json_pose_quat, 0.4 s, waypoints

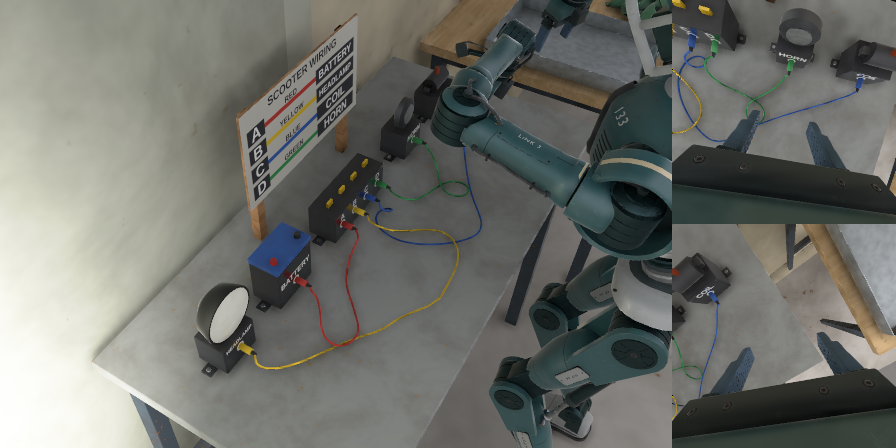R 370 -400 221, 20 -8 -98, -36 -93 0, 88. L 437 -95 185, 31 0 -95, 0 -100 0, 65. Base. Camera 38 1103 1133, 36 -58 -73, -85 -53 0
{"right": {"position": [0.370, -0.400, 0.221], "rotation": [0.020, 0.978, -0.180, 0.105], "gripper": 0.088}, "left": {"position": [0.437, -0.095, 0.185], "rotation": [0.002, -0.987, -0.001, -0.159], "gripper": 0.065}, "base": [0.000, 0.000, 0.000]}

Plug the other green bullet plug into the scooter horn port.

{"left": {"position": [0.418, -0.096, 0.198], "rotation": [0.003, -0.988, -0.002, -0.157]}}
